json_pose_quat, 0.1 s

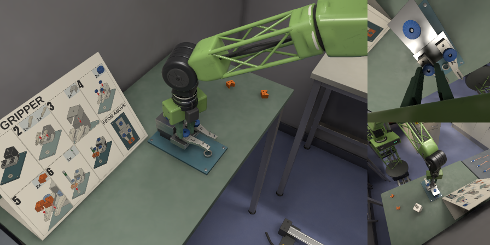R 1066 53 86, 0 0 -100, -60 -80 0, 25. Base. Camera 821 670 844, 26 -63 -73, -93 -36 -1
{"arm": {"position": [1.066, 0.053, 0.086], "rotation": [0.001, -0.948, 0.319, 0.000], "gripper": 0.025}, "base": [0.000, 0.000, 0.000]}

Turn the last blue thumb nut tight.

{"arm": {"position": [1.066, 0.053, 0.085], "rotation": [0.001, -0.936, 0.352, 0.000], "gripper": 0.000}}
